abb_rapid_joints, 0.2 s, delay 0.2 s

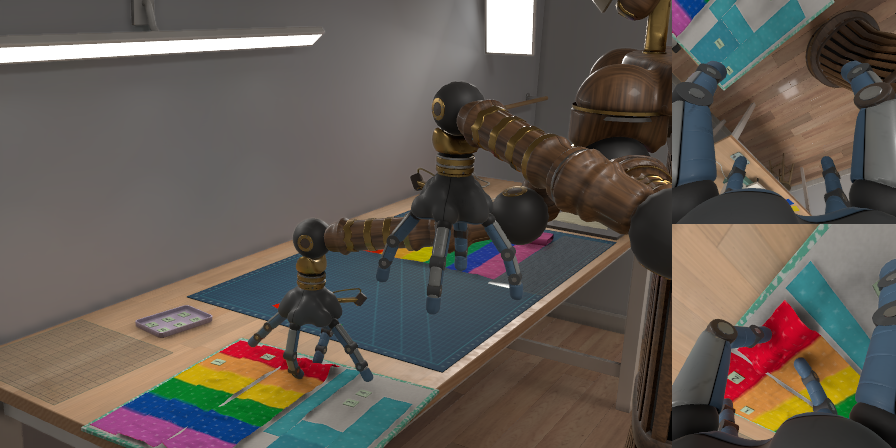R joints -74 76 98 75 102 78 98, 654 183 25, 2 -1 -100, 20 98 0, 53, tips 0 -37 178, 143 0 160, 0 36 178, -144 0 159. L joints 105 90 -68 147 -71 102 -46, 318 438 341, 0 0 -100, 0 -100 0, 195, tips 0 110 179, 110 0 179, 0 -110 179, -110 0 179. Torso joints 433. Camera 79 1729 787, 31 -91 -26, -95 -32 2
T_ROB_R: MoveAbsJ [-74.0,75.8,97.8,75.1,101.8,77.6,98.0], vmax, fine, tool0;
T_ROB_R: g_MoveTo 53.4;
T_ROB_R: Set_thumb [0.0,-37.3,178.0];
T_ROB_R: Set_index [142.8,0.0,160.0];
T_ROB_R: Set_middle [0.4,35.7,178.0];
T_ROB_R: Set_ring [-143.8,0.0,159.5];
T_ROB_L: MoveAbsJ [105.4,89.9,-67.5,147.1,-71.0,102.1,-46.3], vmax, fine, tool0;
T_ROB_L: g_MoveTo 195.4;
T_ROB_L: Set_thumb [0.0,109.8,178.8];
T_ROB_L: Set_index [109.8,0.0,178.8];
T_ROB_L: Set_middle [0.0,-109.8,178.8];
T_ROB_L: Set_ring [-109.8,0.0,178.8];
Set_torso [433.5];

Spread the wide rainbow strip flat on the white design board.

T_ROB_R: MoveAbsJ [-74.2,75.7,98.1,76.4,102.1,77.5,96.9], vmax, fine, tool0;
T_ROB_R: g_MoveTo 46.8;
T_ROB_R: Set_thumb [0.0,-35.0,176.1];
T_ROB_R: Set_index [141.4,0.0,161.6];
T_ROB_R: Set_middle [0.3,28.1,175.2];
T_ROB_R: Set_ring [-142.3,0.0,160.3];
